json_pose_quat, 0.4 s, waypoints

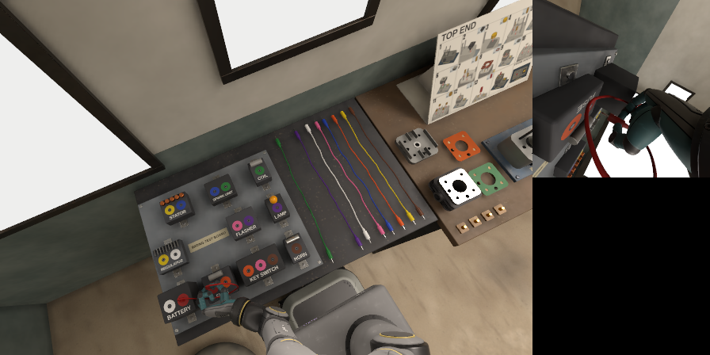R 383 320 91, 93 11 -35, -10 99 6, 2, tips 14 27 90, 15 47 92, 6 37 54. Base. Camera 282 130 901, 35 -11 -93, -45 -89 -6
{"arm": {"position": [0.383, 0.320, 0.091], "rotation": [0.566, -0.022, 0.822, 0.053], "gripper": 0.002, "thumb": [0.014, 0.027, 0.090], "index": [0.015, 0.047, 0.092], "middle": [0.006, 0.037, 0.054]}, "base": [0.000, 0.000, 0.000]}

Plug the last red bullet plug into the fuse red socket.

{"arm": {"position": [0.380, 0.319, 0.070], "rotation": [0.577, -0.026, 0.815, 0.045], "gripper": 0.000, "thumb": [0.014, 0.032, 0.088], "index": [0.016, 0.043, 0.090]}}
